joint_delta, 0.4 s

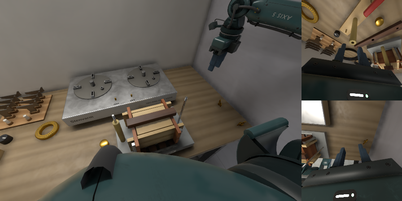R joints 123 69 -118 92 -79 93 2, 450 -430 1038, 0 0 -100, 31 -95 0, 40. L joints 119 106 -109 115 71 -82 -140, 366 545 997, 36 21 -91, -50 87 0, 36. Torso joints 390. Base. Head -18 48. Camera 104 -24 1316, 64 -21 -74, -31 -95 0

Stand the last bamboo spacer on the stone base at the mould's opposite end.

R499501500500500499500500 L500512427502463563515500 T501
